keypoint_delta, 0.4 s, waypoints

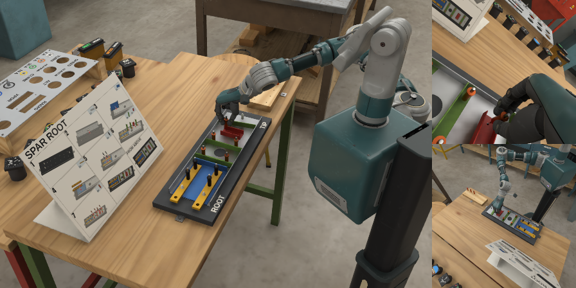R 30 938 1237, -4 100 2, -91 -5 41, 5, tips 15 35 125, 24 55 126, 6 56 126, -10 41 61, -21 40 55. Base. Camera 1013, 0 64 77, 100 0 0

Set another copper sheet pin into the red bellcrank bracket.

R498509499499500505508501501t500505499i500499499m500497499r500500500l500500500 B500500500
